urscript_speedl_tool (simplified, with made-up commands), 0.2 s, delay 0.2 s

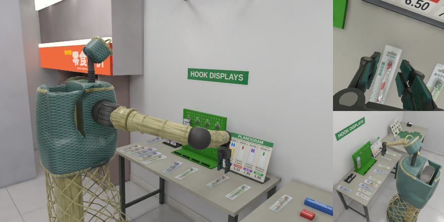R 404 727 1555, 4 100 5, 68 1 -73, 45. Base. Camera 798, 0 21 98, 100 -2 0

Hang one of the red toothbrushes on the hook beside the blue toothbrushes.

speedl(in_tool([-0.002, 0.001, 0.003, -0.01, -0.01, 0.00]), a=5)
rq_move(152)
set_base([0.000, 0.000, 0.00])
